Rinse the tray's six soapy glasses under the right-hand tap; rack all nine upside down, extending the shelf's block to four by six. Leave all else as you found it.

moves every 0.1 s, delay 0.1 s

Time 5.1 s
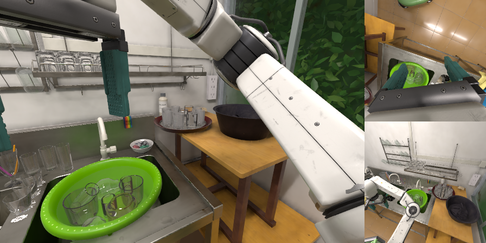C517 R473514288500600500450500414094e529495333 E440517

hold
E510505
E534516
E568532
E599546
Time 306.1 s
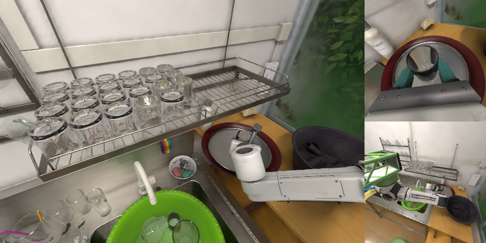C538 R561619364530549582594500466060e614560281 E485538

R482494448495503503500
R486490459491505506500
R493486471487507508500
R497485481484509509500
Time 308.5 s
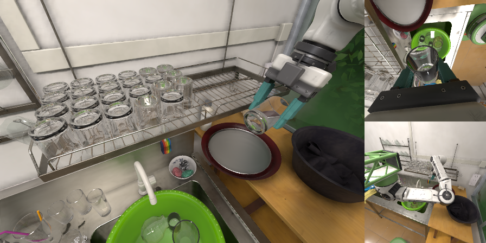C538 R548555327465593493553513416060e624535275 E485538

R493478547497506510500e479489521
R493490555500505506500
R494497557502504503500
R495504557503503501500e466494527
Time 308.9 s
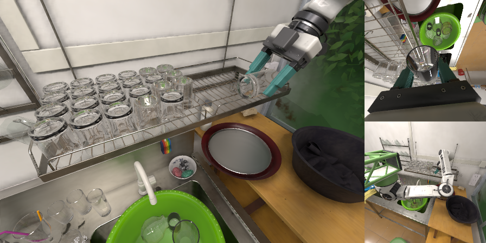C538 R545545345450586492543516411060e616531284 E485538

R495510556502503500500e463492526
R496522548500503499500e465498522
R497532538499502498500e469504518
R499534523498501498500
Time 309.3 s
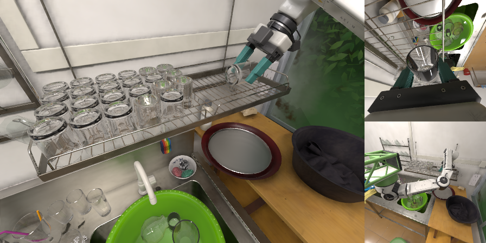C538 R543549367448586494539518410060e600529295 E485538

R500529511498501498500
R500522503
R500516501499500499510
R501509500
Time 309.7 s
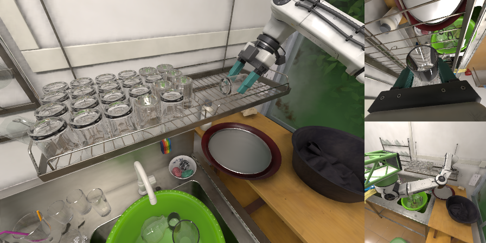C538 R542561374450586493538514409060e594533298 E485538

hold
hold
hold
hold
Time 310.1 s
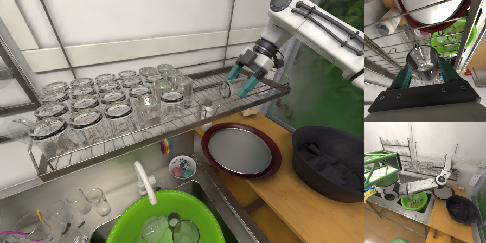C538 R543564374450586492538514409070e594534298 E485538

hold
hold
R500500499
hold
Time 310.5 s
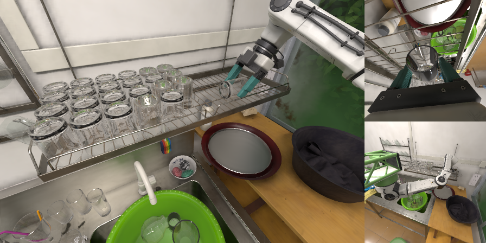C538 R543564374451587492538513409070e594534298 E485538

hold
hold
R500500499502501494500
R499500499503501489500
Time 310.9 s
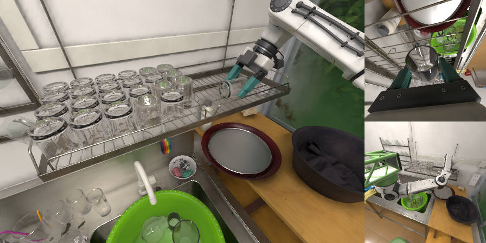C538 R543564374451587492538513409070e594534298 E485538

R499500499504502485500
R500500500504502482500e495483502
R500500500504502480500
R500500499505502480500
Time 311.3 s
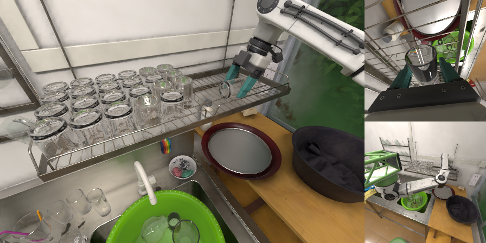C538 R543564374469595498539510408070e594530298 E485538

R500500499505501481500
R500499500505501481500
R500499500505501481500
R500499499505501481500e487486503
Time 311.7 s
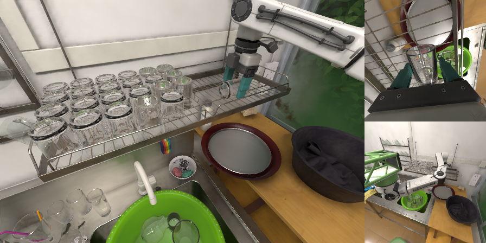C538 R543564374497600505539506408070e589525300 E485538

R500499499506501481500e487477501
R500498500506501481500
R500498500506500481500e484484502
R500499499506500481500
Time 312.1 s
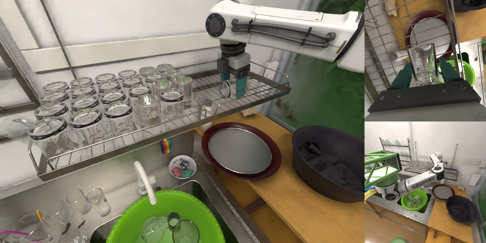C538 R543564374525596513539502408070e584517301 E485538

R499497499507500481500e482489503
R499498499507500482500e480484502
R499497500507500482500
R499497499507500482500
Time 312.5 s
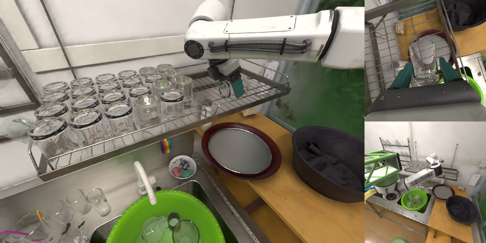C538 R542563373550584522539501408070e576512302 E485538

R499498499506500485500
R500498499505500488500e486497502
R500498500
R499499500501500498500
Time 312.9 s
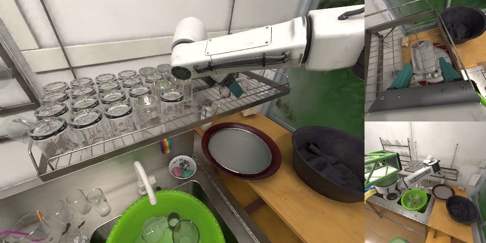C538 R542562373567568528539500408070e569510303 E485538

hold
R500500499500500500460
R500500500500500500460
R501499500500500500460
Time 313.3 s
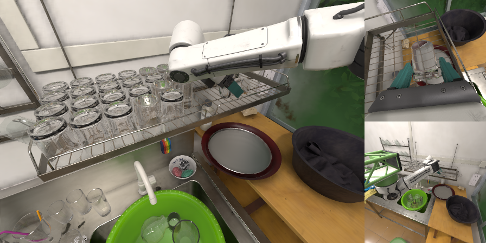C538 R542562373568567529539500408070e568510303 E485538

R500499500500500500460
R500499499500500500460
R500499499500500500490
R500499500500500500490
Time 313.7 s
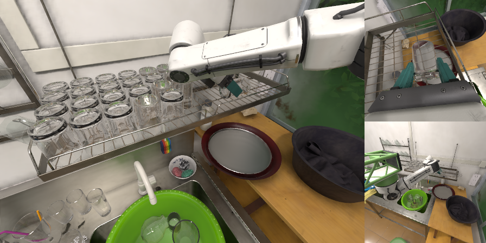C538 R542562373568567529539500408059e568510303 E485538

R500499500500500500490
hold
hold
hold
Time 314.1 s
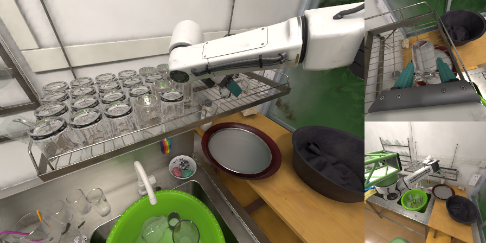C538 R542562373568567529539500408059e568510303 E485538

hold
R500495499498502505500
R499490498496503510500
R498485497495504514500
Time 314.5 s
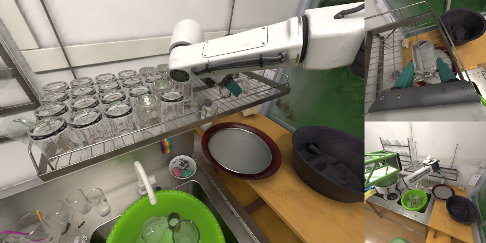C538 R542562373567569528538500407059e569510303 E485538

R497483496495505516500
R497483496494506517500
R496485496495506517500
R495488494496506518500e511496497
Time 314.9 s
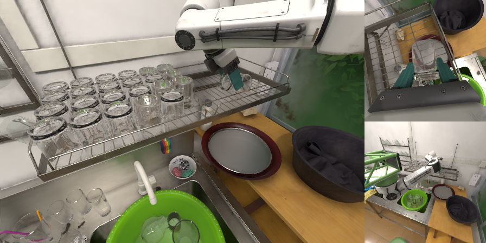C538 R541555372551584517531501405059e573507301 E485538

R494490493496506518500e513496495
R494492493497506518500e514498496
R493494492497507517500e516501495
R492495491497507517500e516503496
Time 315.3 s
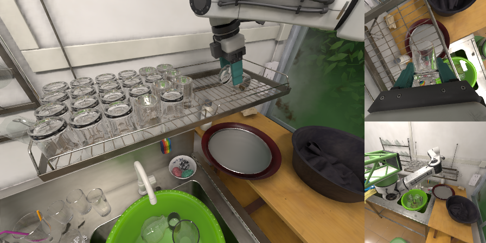C538 R538551369529595509522502403059e578506300 E485538

R492495491498507518500e519503495
R492495492498507518500
R493494492498507518500
R491495492498507518500
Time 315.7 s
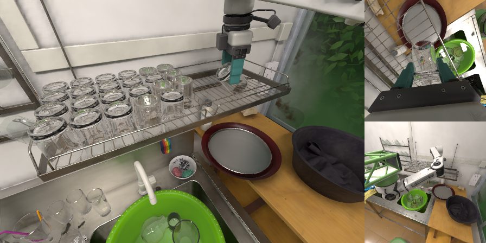C538 R535549366504600504511503401059e586508298 E485538

R490495491498508518500
R488497489498508517500
R485499487499507517500
R482501486500508517500e525516490
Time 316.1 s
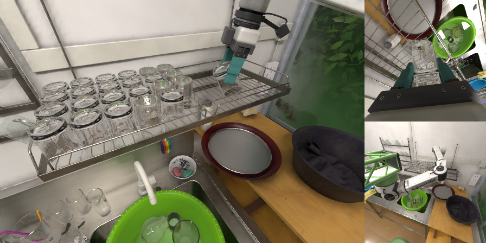C538 R531548362479598502499502400059e594513295 E485538

R480503484501509518500e526517489
R477505483502509517500
R475507482502509517500
R473508481502509517500
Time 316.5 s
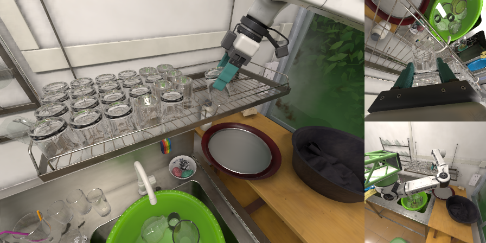C538 R522549356456589508486502401059e605521291 E485538

R474508480503509516500e520525488
R477507482502508513500
R482505486502506511500
R490503492
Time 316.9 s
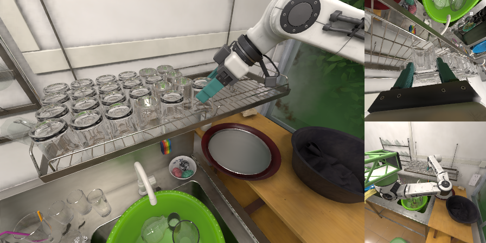C538 R511554348439577518473501404059e613532286 E485538

hold
hold
hold
R496503499500500501500
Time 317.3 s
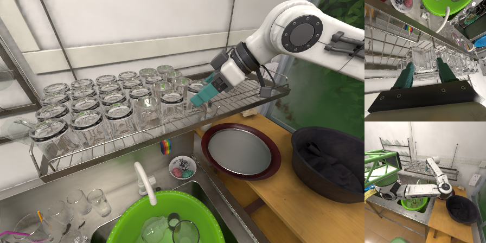C538 R509554346435574520471500404059e614535285 E485538

R493506498
R493507498
R496505499500500500510
R498503499500500500507
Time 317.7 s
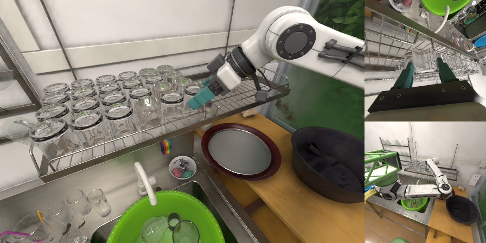C538 R507557345435573520471500404059e613537286 E485538

hold
R500499500
hold
hold
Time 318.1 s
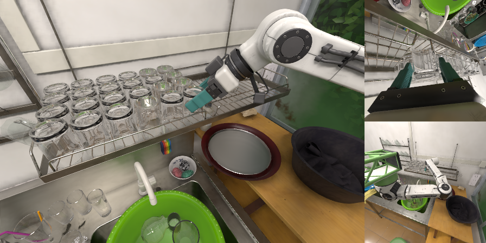C538 R506557345435573520471500404066e613537286 E485538

hold
hold
hold
R508488497
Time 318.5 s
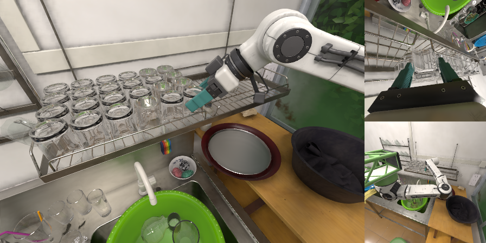C538 R506557345435573520471500404066e613537286 E485538

R517476494500499499528
R525473489500497497500
R527478485500493494500e511478489
R528487482500489490500
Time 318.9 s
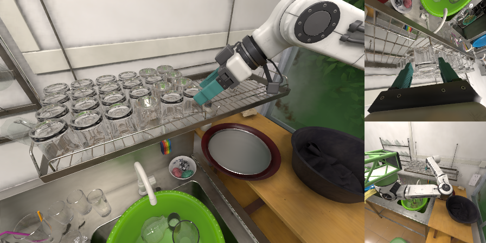C538 R512550343436574519472500404066e616533283 E485538

R527496480499487488500
R527500480499485487500
R527501480500485487500
R527500480500485487500
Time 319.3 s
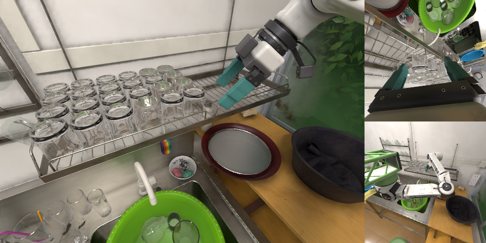C538 R524547335446584508490503401094e619526280 E485538

R528500480499485486500e504484493
R528500480499485486500e503482493
R527500480500485487500
R523500483500487489500
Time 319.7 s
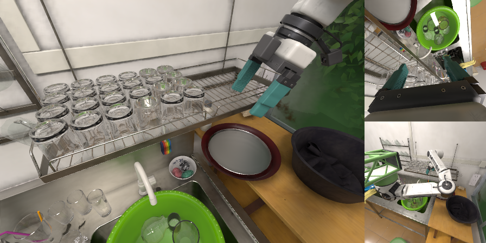C538 R536547327462593498513503401094e621520277 E485538

R518499487499491491500
R510500493499495495500
R504500498500498498500
hold
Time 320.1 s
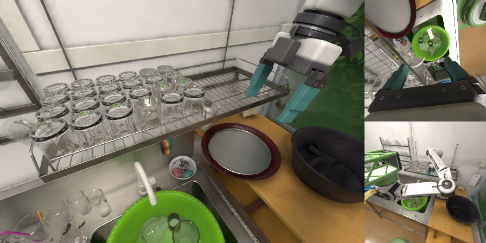C538 R543547321475597493527500404094e622517275 E485538

hold
hold
hold
hold
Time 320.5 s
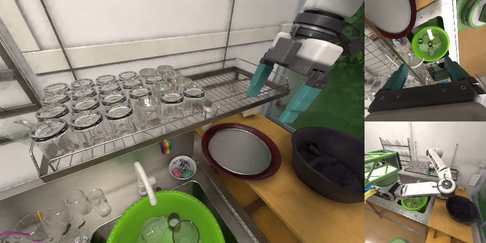C538 R544547321475597493527500404094e622517275 E485538

hold
hold
hold
hold
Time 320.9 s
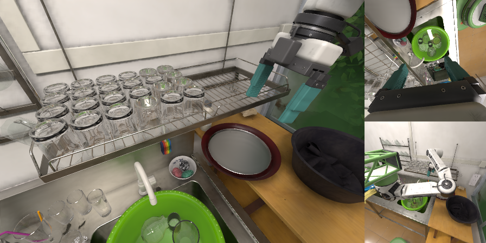C538 R544547321475597493527500404094e622517275 E485538

hold
hold
hold
hold
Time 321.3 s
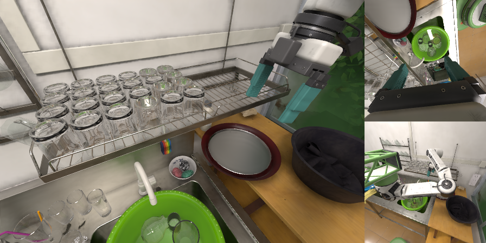C538 R544547321475597493527500404094e622517275 E485538

hold
hold
hold
hold
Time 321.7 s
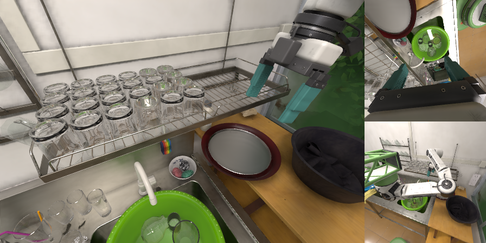C538 R544547321475597493527500404094e622517275 E485538

done
